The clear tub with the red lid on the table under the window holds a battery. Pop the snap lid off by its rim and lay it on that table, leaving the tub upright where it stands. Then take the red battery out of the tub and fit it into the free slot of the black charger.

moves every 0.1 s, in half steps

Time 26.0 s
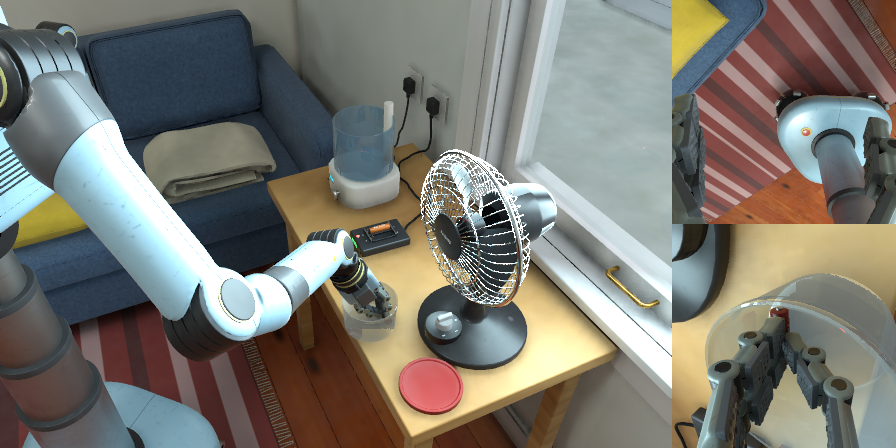C540 R512715439540590518418543464000e456632365 L342676556501600500593499462104e312644486

R504506502
hold
hold
R500506500
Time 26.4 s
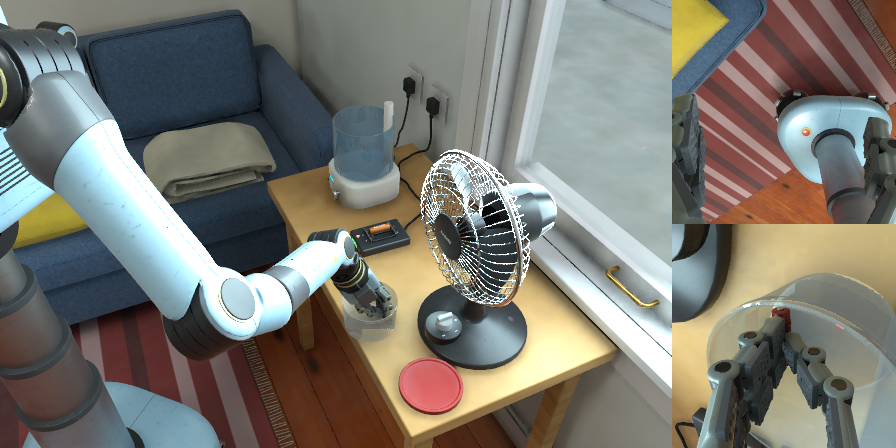C540 R513715439540590518418543464000e456632366 L342676556501600500593499462104e312644486

R496508498498500504500
R477512488488500527500
R459514480476500555500
R458510477468502573500
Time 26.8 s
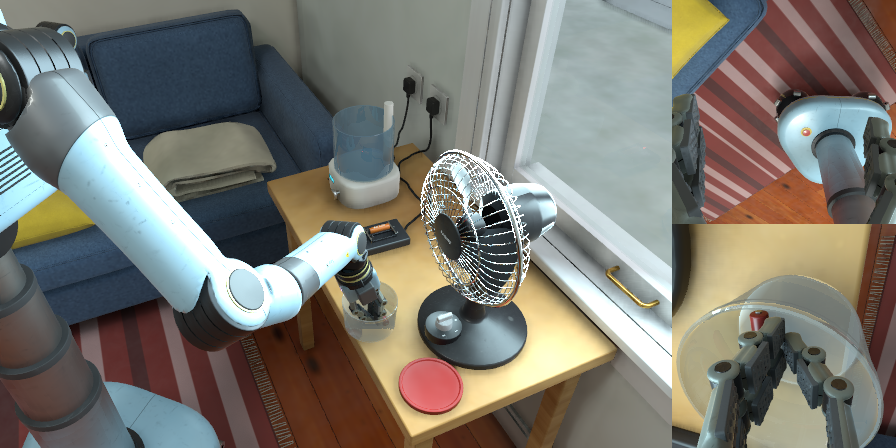C540 R507717436517598507410518460000e459631369 L342676556501600500593499462104e312644485

R468492488468500571521
R486460498483500543500
R504438506498500510500
R519426506504500491500
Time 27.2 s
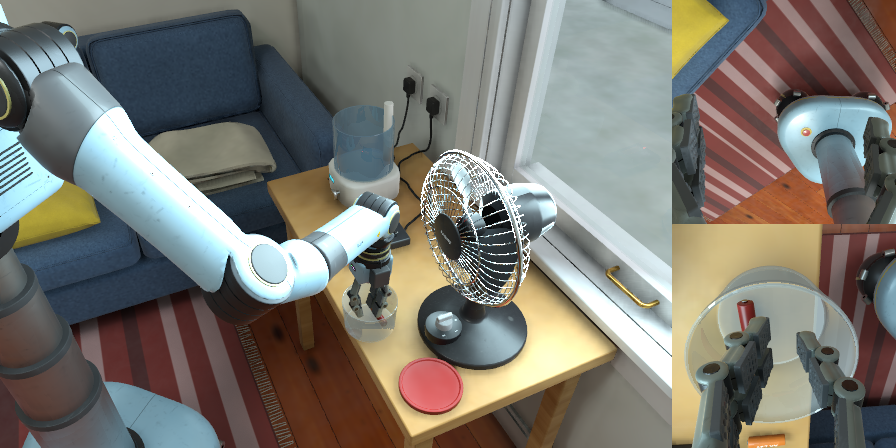C540 R506708436494600497409493460021e466628376 L342676556501600500592499462104e312644486

R519430511503500488500
R511448520492498488500
R500468524484498486500
R496486520487500490500
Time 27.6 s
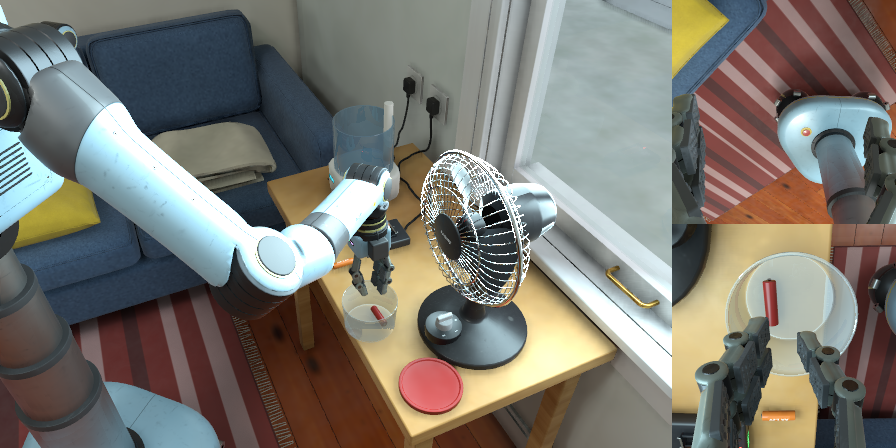C540 R507698439502600493409499459021e469625376 L342676556501600500593499462104e312644486

R499496508
hold
hold
R504518495510500493479
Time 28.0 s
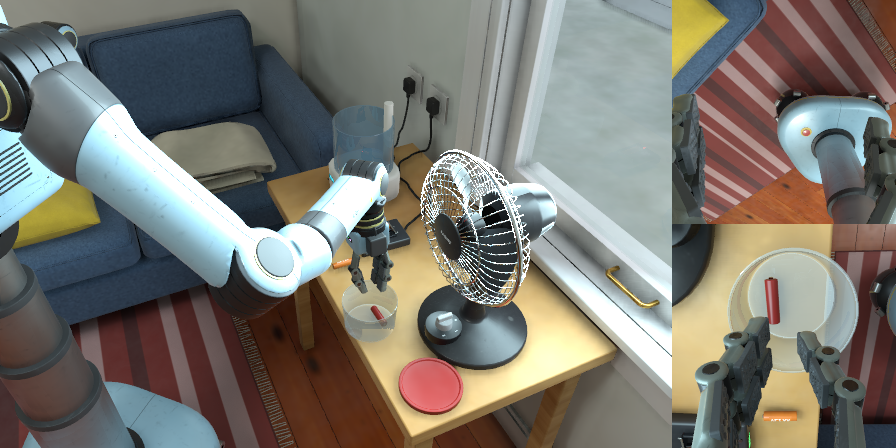C540 R507697440505599491409501459021e468626377 L342676556501600500592499462104e312644486

R510534491518498484500
R515550487527496475500
R517558490528496471500
R515560496523496473500
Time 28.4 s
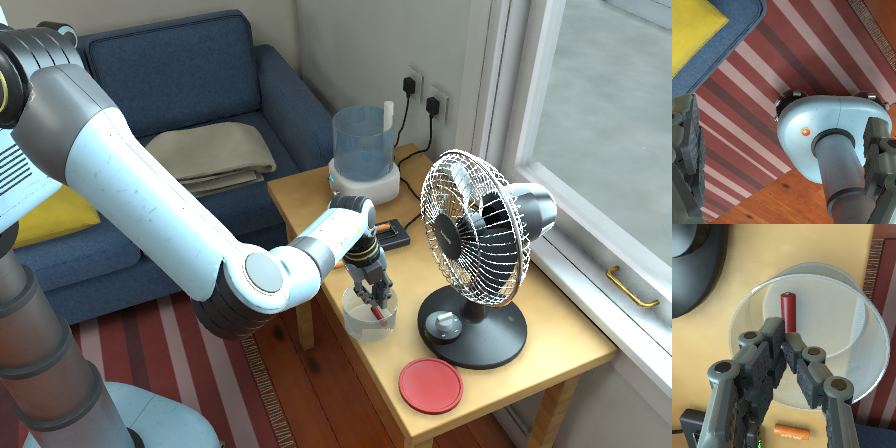C540 R510708438522597508412523459000e465625368 L342676556501600500593499462104e312644486

R512554503516498479500
R507540503508498486500
R504528502
R502514501501500498500
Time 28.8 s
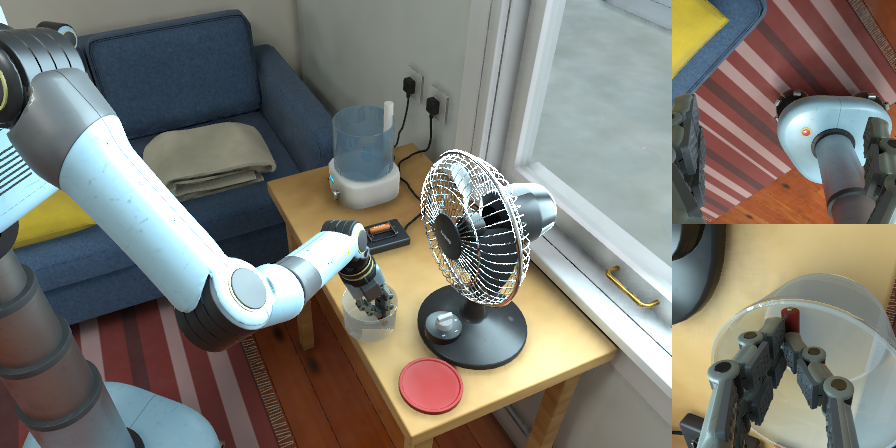C540 R512715439529595513414532460000e459630368 L342676556501600500593499462104e312644486

R497508501499500502500
R493504497496500509500
R484504493492500518500
R481506489489500524500
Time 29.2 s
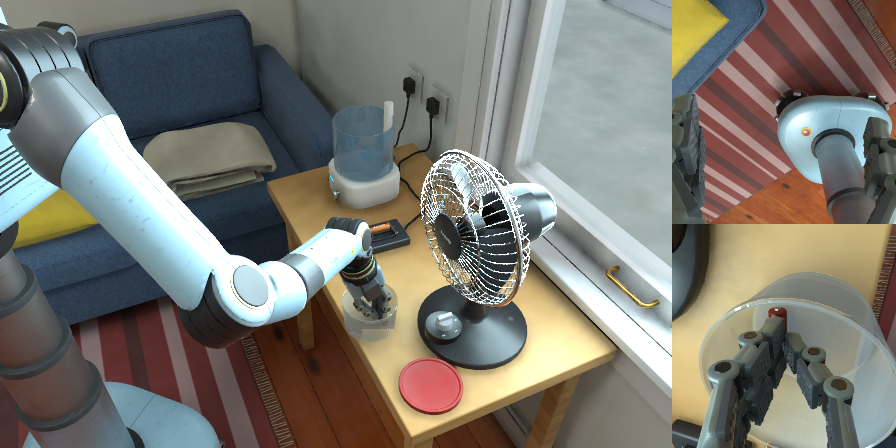C540 R510715438521597510412523459000e460630369 L342676556501600500593499462104e312644486

R478506490489500526500
R478506490489500526500
R480504491489500524500
R484494493491502520500
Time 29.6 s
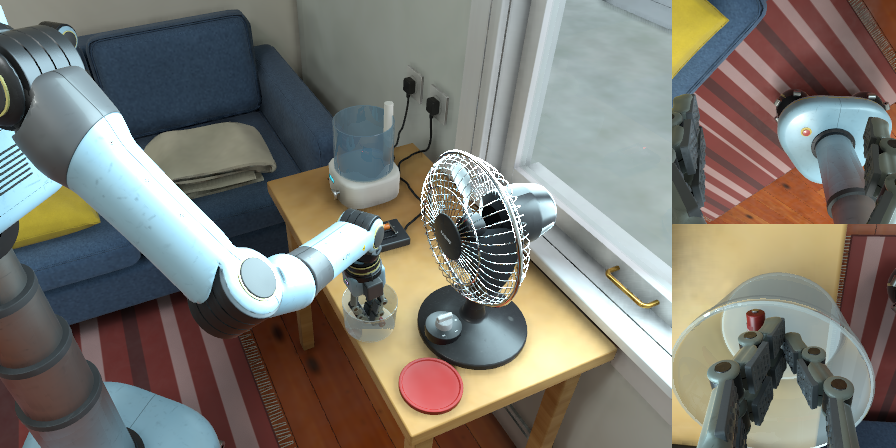C540 R505715436504600502409505458000e462630373 L342676556501600500593499462104e312644486

R487486494493502516521
R496478498496500509500
R505472502497500503500
R512472507489500495500
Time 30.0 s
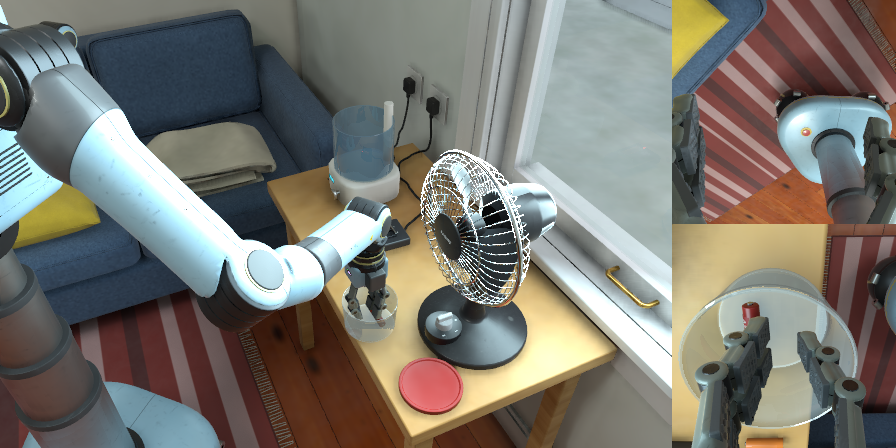C540 R505710436499600498409498458021e465628374 L342676556501600500593499462104e312644486

R514478513483500490500
R511488509487500490500
R505496504493500495500
hold
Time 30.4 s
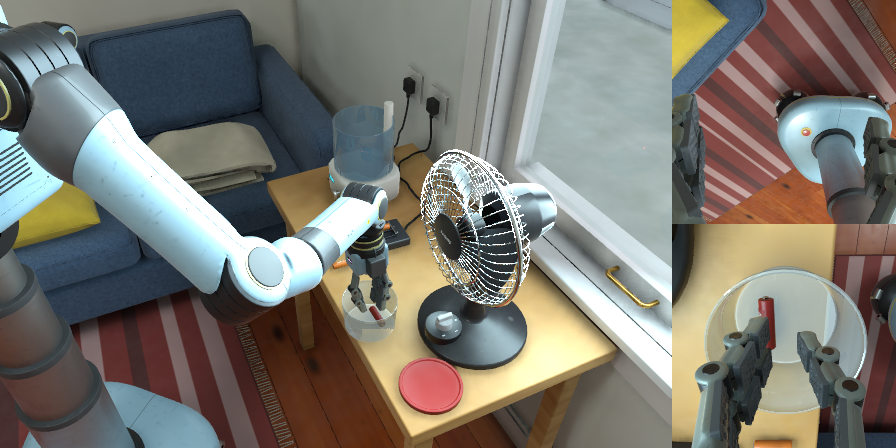C540 R507707437504599490409500458021e464630378 L342676556501600500593499462104e312644486

hold
R505516498509500491497
R510530498514500482497
R511536496518500479500
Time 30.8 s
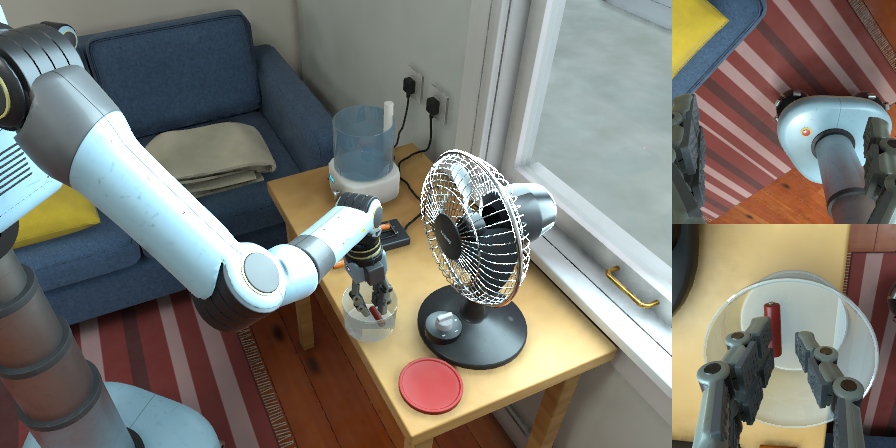C540 R508711437512599497409509459018e463630375 L342676556501600500593499462104e312644486

R512536499518502479500
R510536498511502485500
R507530499506500492500
R504518502
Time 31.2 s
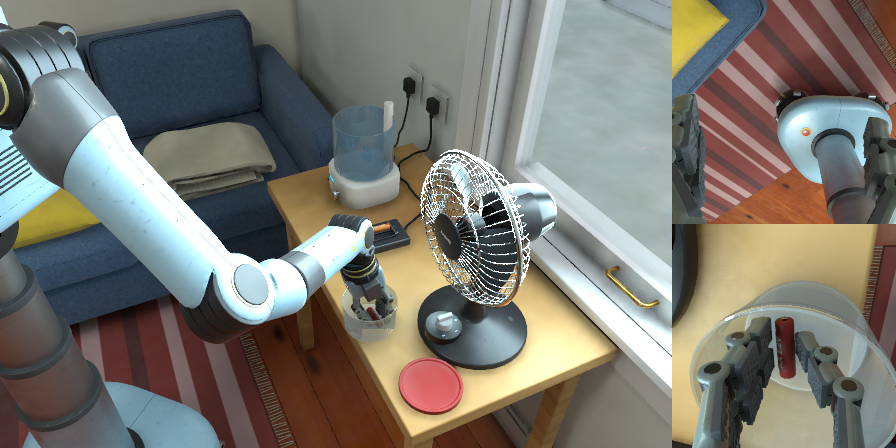C540 R510717437520598504411520460018e459632372 L342676556501600500593499462104e312644486

hold
R500506500
hold
hold
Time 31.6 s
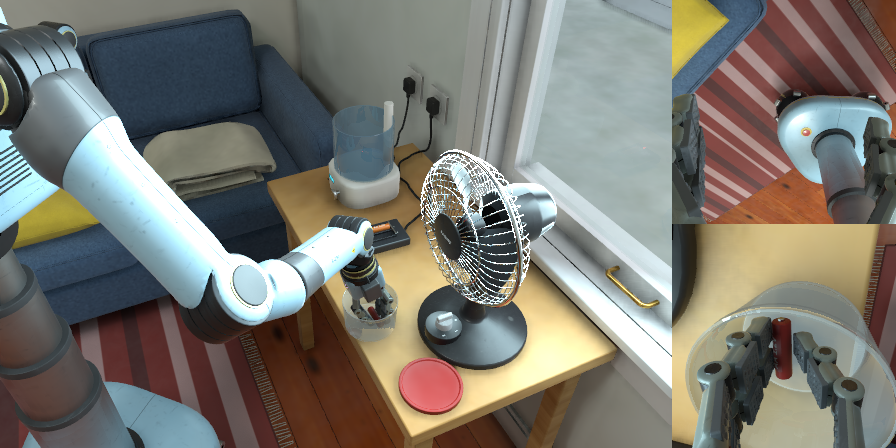C540 R510717437521598504411520460017e459633372 L342676556501600500593499462104e312644486

R501506498500500500490
hold
R502504501
hold
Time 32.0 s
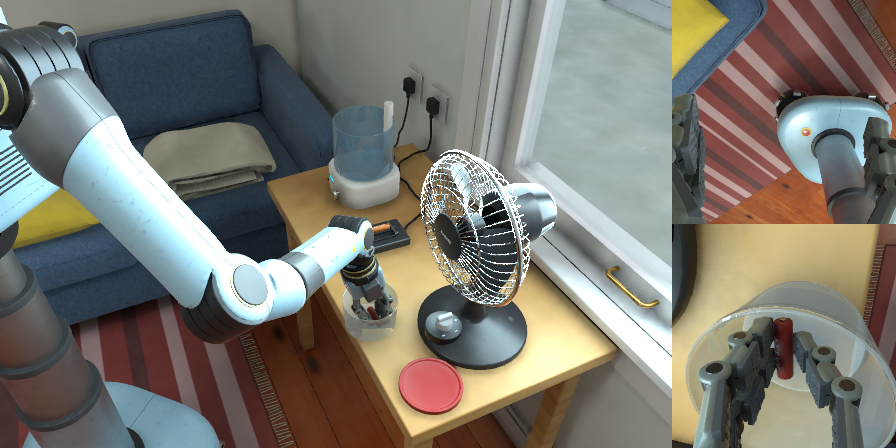C540 R510717437520598504411520460014e459633372 L342676556501600500593499462104e312644486

hold
hold
R501504498
R498490499499500502500
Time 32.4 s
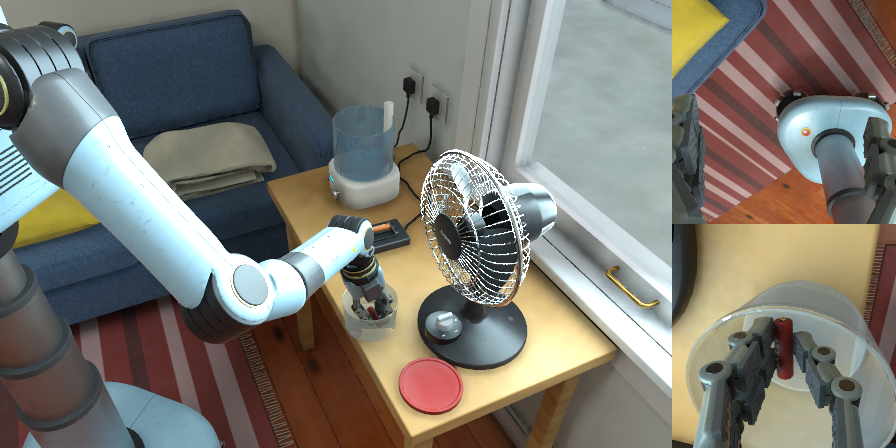C540 R510717437520598504411520460014e459633372 L342676556501600500593499462104e312644486

R495468498496500505500
R494442499491500511500
R494424499485502520500
R497426503484502521500
